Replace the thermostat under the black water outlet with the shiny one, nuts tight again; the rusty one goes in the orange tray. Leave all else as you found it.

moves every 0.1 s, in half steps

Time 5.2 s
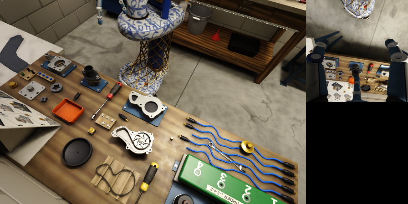C556 R450606445500600500569500428142t500418647i571541647m429541647e475527521

hold
B501502501
B504508504
B509517508
B513525511
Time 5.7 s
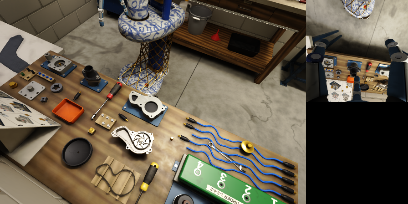C556 R453605441500600499570499429142t500418647i571541647m429541647e476527517

B517533515
B520540518
B523546521
B526551524
B528556526
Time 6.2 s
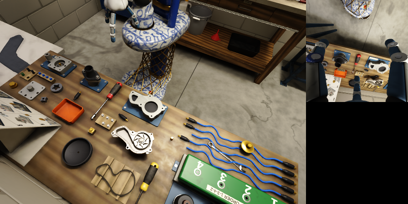C556 R468605415500600500575499434142t500418647i571541647m429541647e486527493

B530559528
B530561528
B531562529
B531562528
B531562528
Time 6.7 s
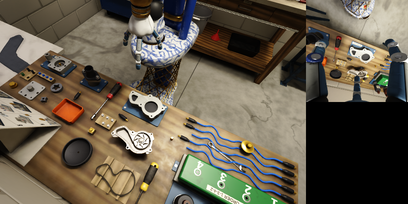C556 R496606374500600500582500443142t500418647i571541647m429541647e503527457

B529558527
B527555526
B525550524
B522545520
B520538517
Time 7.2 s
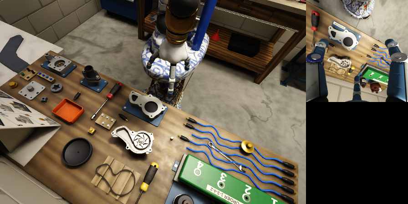C556 R521606346500600500587500451142t500418647i571541647m429541647e521527429

B516531514
B512523511
B508515507
B504507504
hold
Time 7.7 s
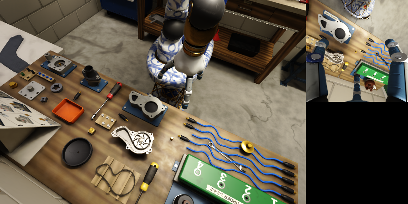C556 R530606338500600500588500453142t500418647i571541647m429541647e529527418

hold
hold
hold
R467500517t500504500i496498500m504498500
R433500531t500510500i492495500m508495500
